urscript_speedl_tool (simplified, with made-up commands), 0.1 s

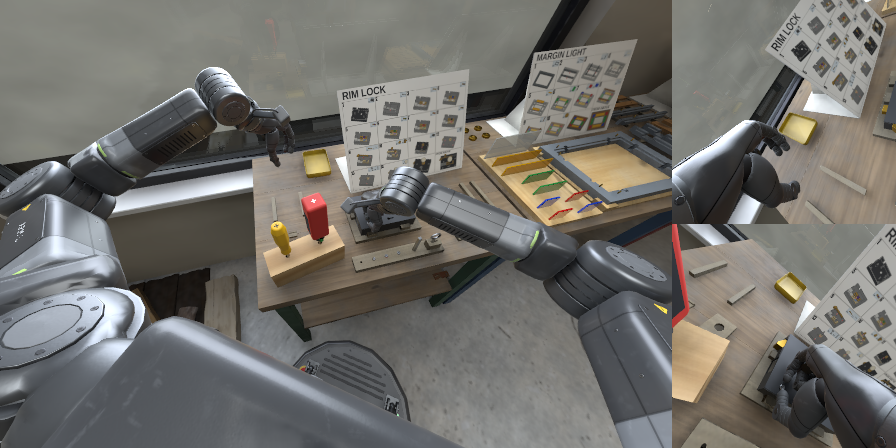R 82 511 364, 2 99 -11, -24 11 96, 4, tips 17 33 106, 18 61 108, 7 43 73, -10 39 64, -22 40 58. L -153 386 508, 0 100 0, -35 0 -94, 46, tips 15 -17 124, 23 -77 125, 6 -77 126, -10 -40 66, -22 -39 59. Base. Head 21 51. Camera 559, -2 81 58, 100 2 0

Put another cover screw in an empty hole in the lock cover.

right: speedl(in_tool([0.003, -0.001, -0.021, 0.00, 0.00, 0.00]), a=5)
right: rq_move(244)
right: set_thumb([0.000, 0.000, 0.000])
right: set_index([0.000, 0.000, 0.000])
right: set_middle([0.000, 0.000, 0.000])
right: set_ring([0.001, 0.000, 0.015])
right: set_little([0.000, 0.000, 0.000])
left: speedl(in_tool([0.000, 0.000, 0.000, 0.00, 0.00, 0.00]), a=5)
left: rq_move(134)
left: set_thumb([0.000, 0.000, 0.000])
left: set_index([0.000, 0.000, 0.000])
left: set_middle([0.000, 0.000, 0.000])
left: set_ring([0.000, 0.000, 0.000])
left: set_little([0.000, 0.000, 0.000])
set_base([0.000, 0.000, 0.00])
set_head([0.00, 0.00])
